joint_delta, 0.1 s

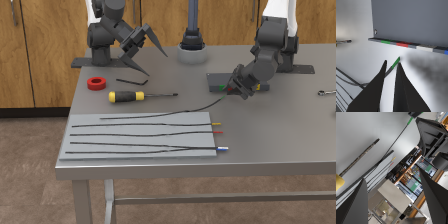R joints 27 -36 159 -1 62 29, 253 -93 81, 46 75 -47, -42 65 63, 75. L joints 14 12 125 38 47 6, 282 122 19, -10 -68 -73, 12 72 -69, 16. Camera 1754 105 754, -87 -9 -48, -10 99 -1

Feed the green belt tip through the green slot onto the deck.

L548490456546597517500
